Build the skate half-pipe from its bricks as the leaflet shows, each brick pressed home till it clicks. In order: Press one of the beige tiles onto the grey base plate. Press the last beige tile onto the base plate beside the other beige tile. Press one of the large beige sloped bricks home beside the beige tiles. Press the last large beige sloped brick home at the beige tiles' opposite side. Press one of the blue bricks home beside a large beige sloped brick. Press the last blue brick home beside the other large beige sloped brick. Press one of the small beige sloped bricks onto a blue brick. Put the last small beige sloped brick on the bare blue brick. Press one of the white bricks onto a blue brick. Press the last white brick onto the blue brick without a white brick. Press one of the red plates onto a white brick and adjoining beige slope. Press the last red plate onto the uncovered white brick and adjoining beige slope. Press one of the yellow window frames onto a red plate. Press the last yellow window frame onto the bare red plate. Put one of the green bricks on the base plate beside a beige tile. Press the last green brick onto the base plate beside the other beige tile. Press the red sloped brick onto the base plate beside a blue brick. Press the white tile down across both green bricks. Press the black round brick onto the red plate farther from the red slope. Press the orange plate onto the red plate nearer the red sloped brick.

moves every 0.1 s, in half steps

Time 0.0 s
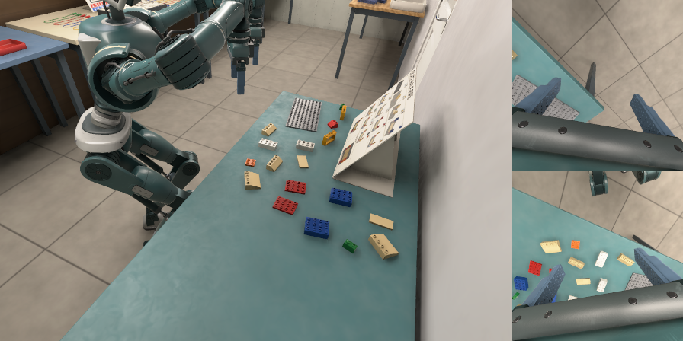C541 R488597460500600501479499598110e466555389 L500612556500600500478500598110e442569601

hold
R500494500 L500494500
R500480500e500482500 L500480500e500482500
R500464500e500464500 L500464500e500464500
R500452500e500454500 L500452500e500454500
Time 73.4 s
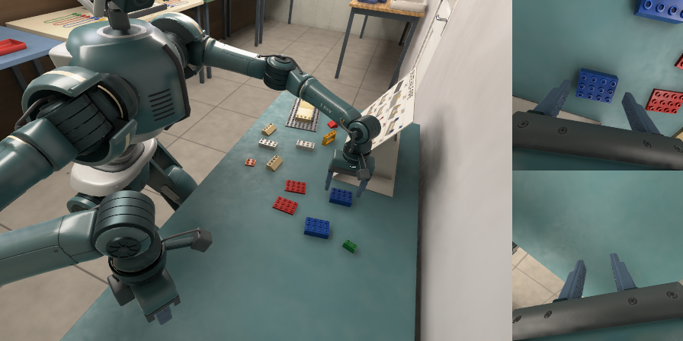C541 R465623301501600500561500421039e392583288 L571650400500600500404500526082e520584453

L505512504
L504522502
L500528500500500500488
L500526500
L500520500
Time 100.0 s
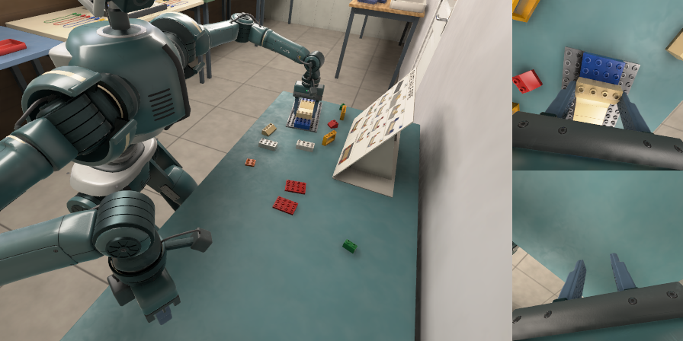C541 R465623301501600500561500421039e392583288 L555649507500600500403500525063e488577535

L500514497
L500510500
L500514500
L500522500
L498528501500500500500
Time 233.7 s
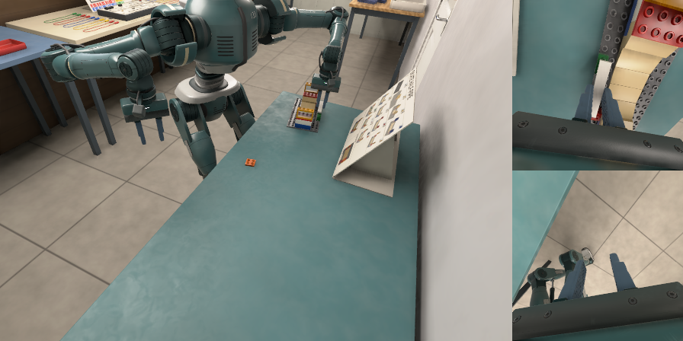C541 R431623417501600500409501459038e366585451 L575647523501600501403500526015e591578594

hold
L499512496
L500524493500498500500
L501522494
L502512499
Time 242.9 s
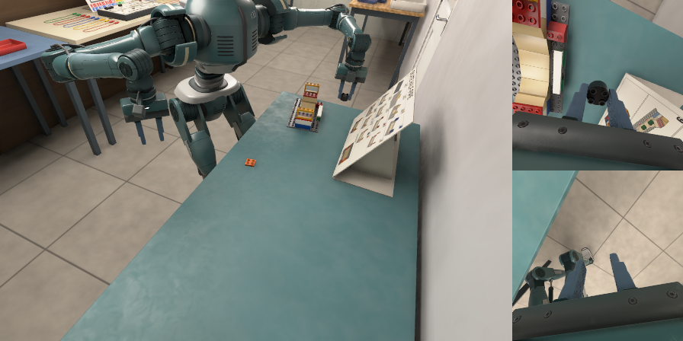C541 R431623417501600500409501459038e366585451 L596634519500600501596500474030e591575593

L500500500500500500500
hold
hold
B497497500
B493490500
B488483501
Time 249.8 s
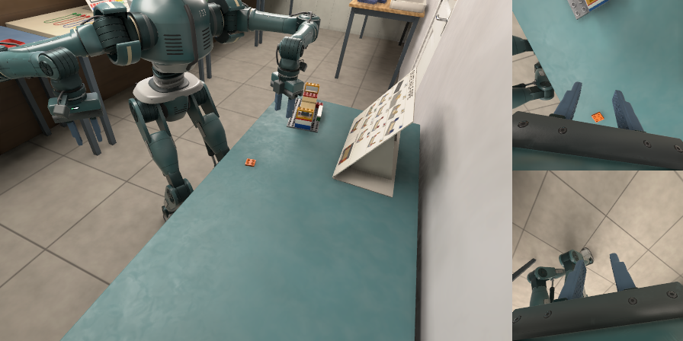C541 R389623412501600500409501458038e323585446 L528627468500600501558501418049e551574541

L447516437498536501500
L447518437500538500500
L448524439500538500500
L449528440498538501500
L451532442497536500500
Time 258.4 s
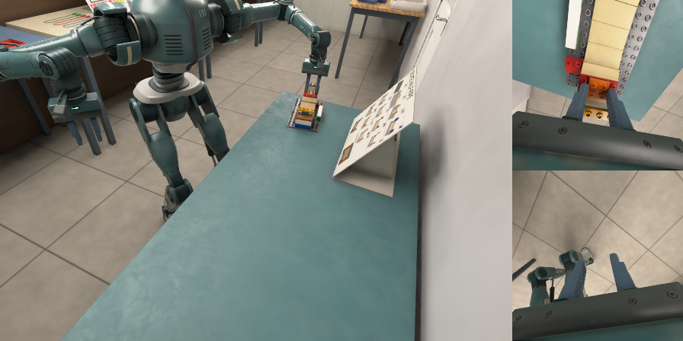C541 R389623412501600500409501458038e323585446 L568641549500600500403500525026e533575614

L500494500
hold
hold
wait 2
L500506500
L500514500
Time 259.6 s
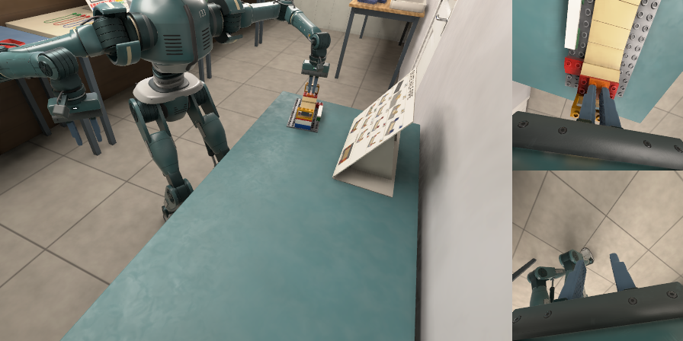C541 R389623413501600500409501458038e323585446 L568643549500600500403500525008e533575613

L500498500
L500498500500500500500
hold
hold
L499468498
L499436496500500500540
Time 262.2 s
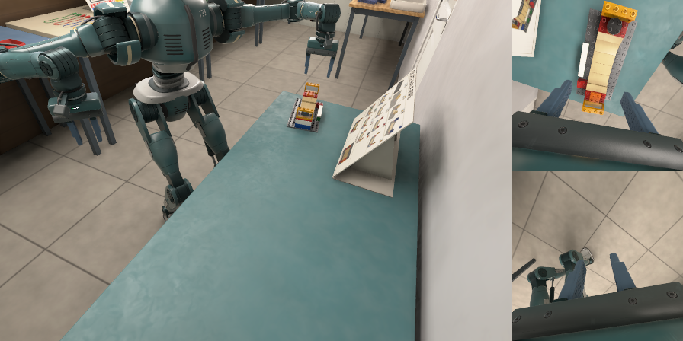C541 R389623412501600500409501458038e323585446 L565613526500600501403500525077e545571596

done
